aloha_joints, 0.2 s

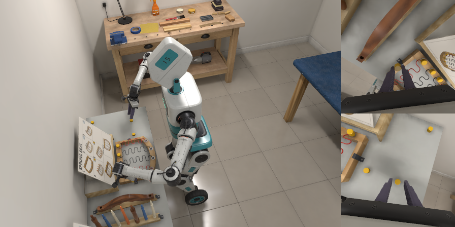R joints 75 71 -94 131 -120 68 52, 397 -262 68, 29 7 -95, 23 -97 0, 42. L joints 76 63 -84 92 -78 86 83, 433 313 97, -17 -26 -95, 82 -57 0, 24. Torso joints 345. Base. Camera 282 1168 1568, -10 -67 -74, -98 20 -6
[1.335, 1.091, -1.461, 1.598, -1.368, 1.505, 1.446, 0.19, 1.306, 1.240, -1.647, 2.285, -2.100, 1.189, 0.914, 0.33, 0.345, 0.000, 0.000, 0.000]

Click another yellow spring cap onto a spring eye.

[1.331, 1.075, -1.467, 1.711, -1.387, 1.526, 1.419, 0.10, 1.305, 1.240, -1.649, 2.284, -2.103, 1.187, 0.915, 0.33, 0.345, 0.000, 0.000, 0.000]
